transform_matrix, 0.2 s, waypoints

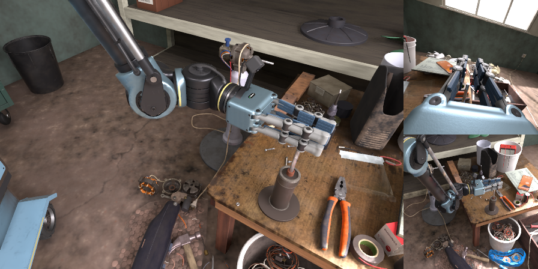R 26 -917 232, -76 -65 0, -65 76 0, 22. Camera -251 -660 530, 72 -15 -68, -20 -98 0
matrix: -0.005 -0.653 -0.758 0.026 0.001 0.758 -0.653 -0.917 1.000 -0.004 -0.003 0.232; gripper: 0.022

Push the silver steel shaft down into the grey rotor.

matrix: -0.006 -0.653 -0.758 0.033 0.002 0.758 -0.653 -0.911 1.000 -0.005 -0.003 0.218
